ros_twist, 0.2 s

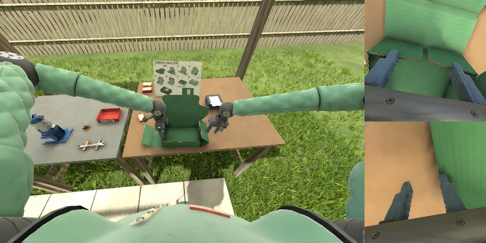R 623 -201 71, 0 24 -97, 1 97 24, 41. L 623 130 82, 1 0 -100, 100 -1 1, 79. Base. Head 0 50. Camera 137 -5 756, 64 0 -77, 0 -100 0

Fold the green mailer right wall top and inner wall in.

right_twist: {linear: {x: 0.004, y: 0.116, z: 0.064}, angular: {x: 0.27, y: 0.00, z: 0.00}}
right_gripper: {position: 0.046}
left_twist: {linear: {x: 0.000, y: 0.007, z: -0.001}, angular: {x: 0.00, y: 0.00, z: 0.00}}
left_gripper: {position: 0.081}
cmd_vel: {linear: {x: 0.000, y: 0.000}, angular: {z: 0.00}}
head: {pan: 0.00, tilt: 0.00}
